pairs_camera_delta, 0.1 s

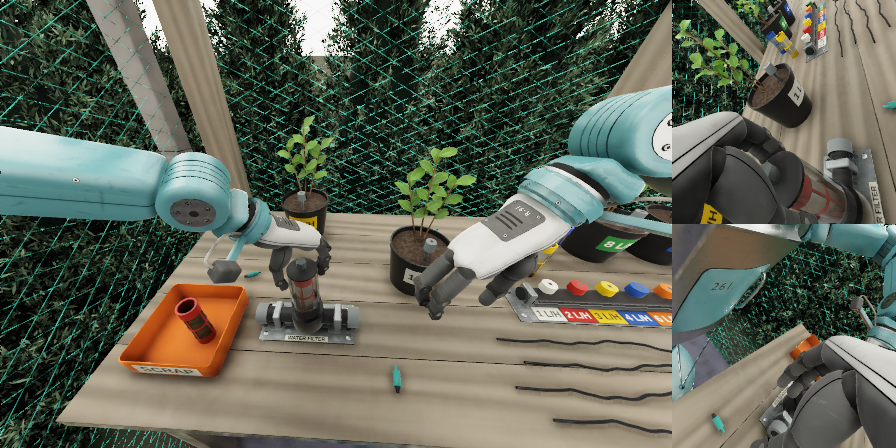R 157 98 280, 0 79 61, -98 11 -15, 58, tips 15 10 125, 21 83 126, 4 83 126. L -60 92 406, -1 79 62, -85 32 -42, 56, tips 16 -11 125, 21 -81 126, 4 -82 126. Base. Camera 483, 0 -79 -61

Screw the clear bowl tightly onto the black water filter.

R: position x=+0 y=+0 z=+0 rotation rx=+0.1 ry=+0.0 rz=+0.0 thumb thumb_x=+0 thumb_y=+1 thumb_z=+0 index index_x=+0 index_y=+0 index_z=+0 middle middle_x=+0 middle_y=+0 middle_z=+0 | L: position x=+0 y=+1 z=-1 rotation rx=-0.5 ry=-13.5 rz=-11.1 grip=-1 thumb thumb_x=+0 thumb_y=+0 thumb_z=+0 index index_x=+0 index_y=+0 index_z=+0 middle middle_x=+0 middle_y=+0 middle_z=+0 | base forward=+0 left=+0 turn_left=+0.0
